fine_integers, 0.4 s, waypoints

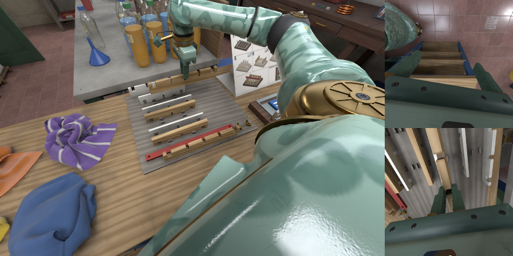R 504 -416 970, 3 -2 -100, 91 -41 4, 14. L 205 578 1012, 1 0 -100, 58 82 0, 110. Base. Head -48 54. Camera 136 -54 1311, 39 -44 -81, -74 -67 0
50436,-41566,97014,26077,16932,281,1354,20450,57828,101234,9441,29850,26,11000,0,0,0,-8365,9434

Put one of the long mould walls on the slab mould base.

37457,-48872,97085,25846,16928,471,0,20443,57805,101250,9446,29850,37,11000,-9,-12,-1,-8356,9432
